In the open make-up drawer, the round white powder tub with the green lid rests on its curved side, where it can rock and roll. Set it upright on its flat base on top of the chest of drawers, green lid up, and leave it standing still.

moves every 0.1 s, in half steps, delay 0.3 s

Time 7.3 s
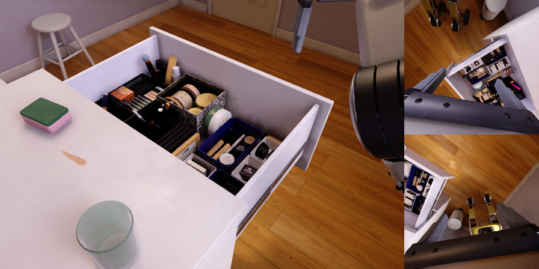C545 R626565382500600500600500508110e677545345 L550566359500600500400500492110e540543296

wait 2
L496500498
L490502495502500499500
L483504489503500498500
L476504485503500498500e489508476
L471506481505500497500e489510472
L467508479507500496500e484516468
L463514476507500496500e480522465
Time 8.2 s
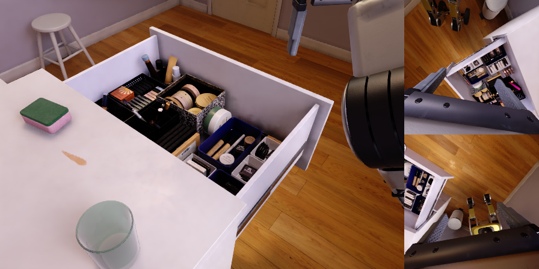C545 R626565382500600500600500508110e677545345 L547566358501600501400501492110e538544294

L461518473507502496500e476526463
L460524471508504495500e474532460
L460528471509506492500e474538460
L462534475509508492500e473544463
L464542478509510492500e473548465
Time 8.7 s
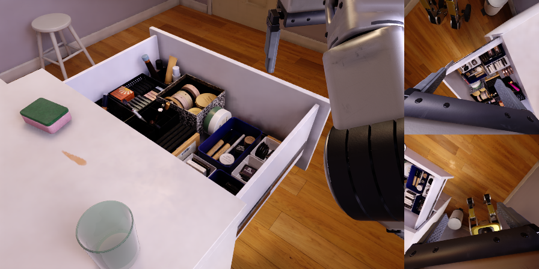C545 R626565382500600500600500508110e677545345 L538570351506600508400506493110e533549285

L470548479509512492500e472552468
L474552481509516492500e473556473
L480556487507522493500e472560480
L487560494507526493500e475560488
L493564500507528493500e478558493
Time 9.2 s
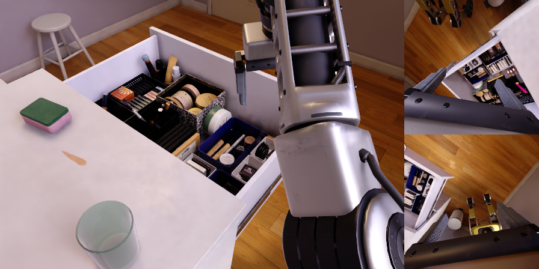C545 R626565382500600500600500508110e677545345 L528581345515598516401515504110e525562274

L499564503507532496500e478560500
L507564507506536498500e480560506
L513562513507540500500e483554514
L518558517507542500500e484552520
L525554520507546503500e486548526
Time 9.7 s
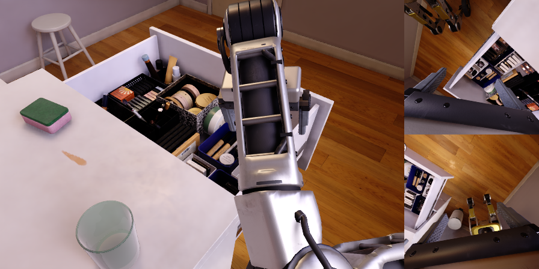C545 R626565382500600500600500508110e677545345 L526599344526595518407519532110e519579271

L530550524508548505500e488540532
L533546524507550507500e489534534
L535540525508550509500e489528538
L537534524507550510500e492520539
L537530524508550512500e495512539
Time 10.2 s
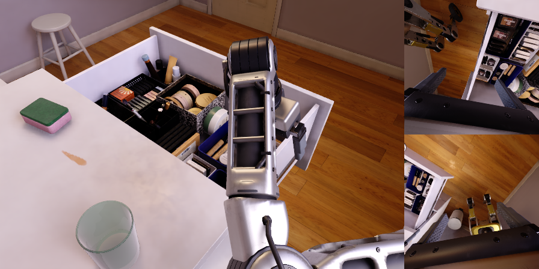C545 R626565382500600500600500508110e677545345 L532614349530594512429514569110e514593277

L534526523506550513500
L532520520507550514500
L531516518505548516500e501502538
Re500498500 L527512516505544516500e500488533
L524508515505542516500e503484529
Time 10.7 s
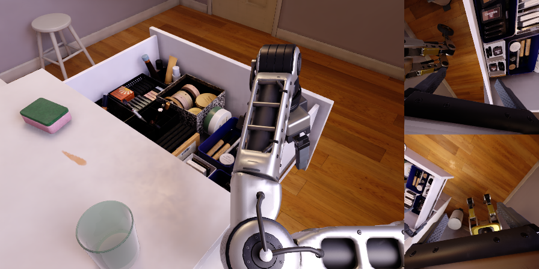C545 R626565382500600500600500508110e677545345 L542623356524597505470503595110e513598288

L522504515506546520500e504482531
L520504513504542521500e505478530
L513504508502534518500e504480521
L509500506502528513500e504482517
L506500506500524512500e503482512
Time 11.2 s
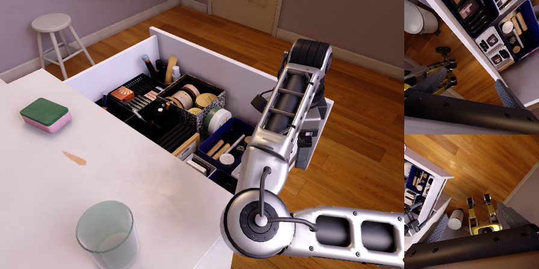C545 R626565382500600500600500508110e677544345 L549625360509600502510497599110e513596297

L505500504500522512500
L502500503502518511500
L502500503501512509500
L501500502499508506500e503486505
L501500502499506503500
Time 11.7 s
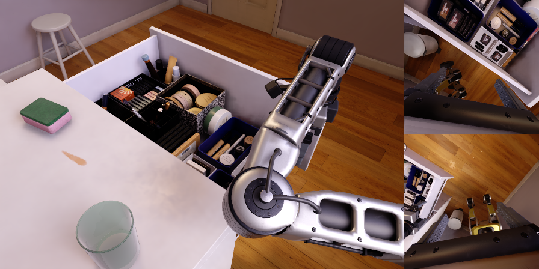C545 R626565382500600500600500508110e677544345 L551625362497600503535498594110e514591302

L500498500501504502500
hold
hold
hold
L488500522499502503500
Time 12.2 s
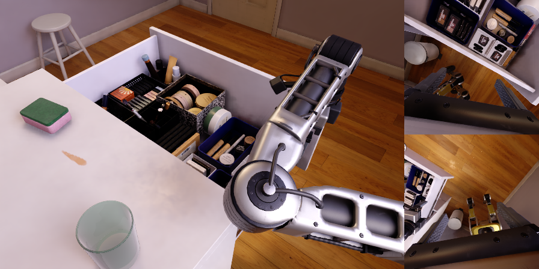C545 R626565382500600500600500508110e677545345 L551625362493600503541500591110e515589303

L475498545502506506500
L463500565504508509500
L454500576507510510500
L449502586508512512500
L446506593509512513500
L445510595509512513500
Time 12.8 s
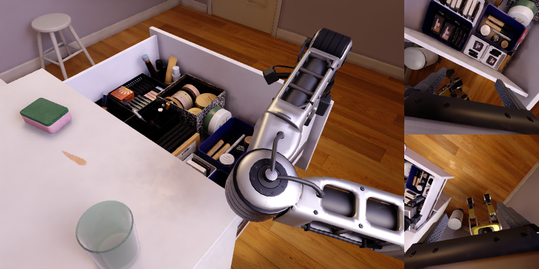C545 R626565382500600500600500508110e677545345 L546625371489599505544501590110e516588308

L445514595509512513500e522488548
L446520593509512513500e523490547
L448526592509512511500
L449536591509512511500
L452544584509510511500
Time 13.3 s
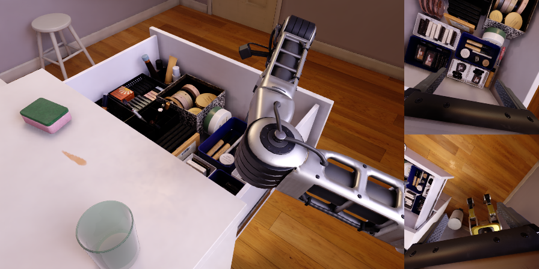C545 R626565382500600500600500508110e677545345 L531628396479597513554501584110e521585321

L459552572507508507500
L467554560506506506500
L475554545505504504500
L483550533
L490542521504502502500
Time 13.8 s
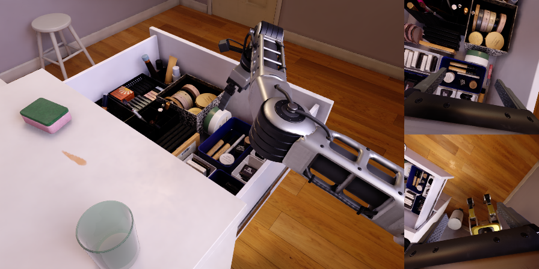C545 R626565382500600500600500508110e677544345 L518638418473594521562500578110e529588335

L494532513
L494518506
L499506503500500500500
L500500500
hold
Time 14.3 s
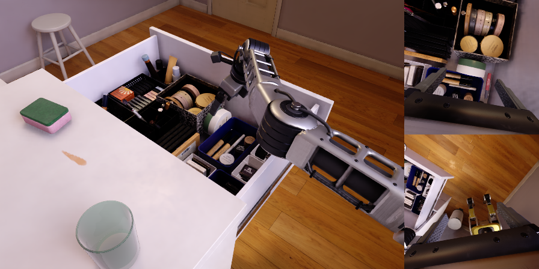C545 R626565382500600500600500508110e677544345 L514651427471593524564500577110e533594341

L498502501
L495514503
L491528508
L486542512e515516516
L484550513
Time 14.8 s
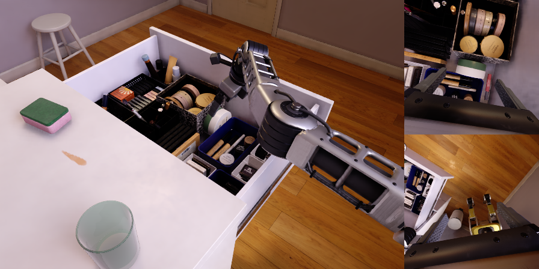C545 R626565382500600500600500508110e677544345 L513652427471593524564500577110e533595342

L483552511
L485552510
L489546509
L491542508
L493536507
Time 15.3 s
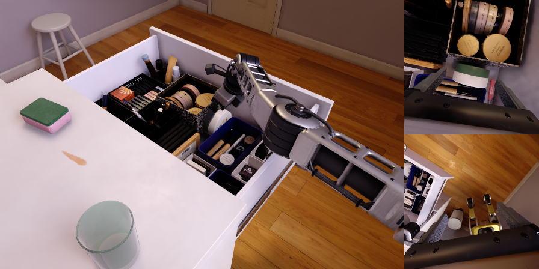C545 R626565382500600500600500508110e678544345 L510663430471593524564500577110e538601346

L495530503
L497522502
L497516502
hold
L500502500
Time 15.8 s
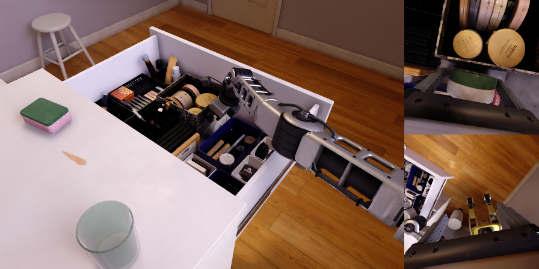C545 R626565382500600500600500508110e678544345 L508674432471593524564500577110e544609351

L500500500
L500500500500500500467
hold
hold
hold
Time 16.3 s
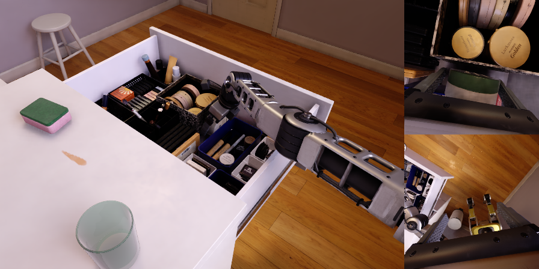C545 R626565382500600500600500508110e678544345 L507676432471593524564500577110e546610352

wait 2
L500482500
L500460500
L496438498
L498424497501500502500
Re500502500 L496410493502498503500e467444476
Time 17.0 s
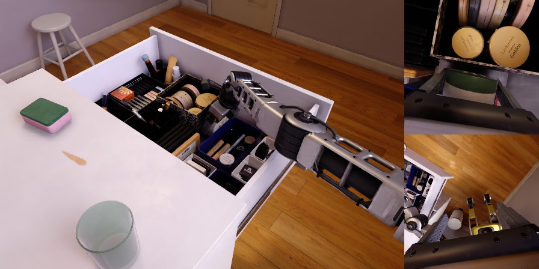C545 R626565382500600500600500508110e678544345 L507675432471593524564500577099e545609351

L492400488503496505500e470440469
L488396482506496506500e466444467
L486398478507494507500
L481400472507492510500
L478402467509492513500
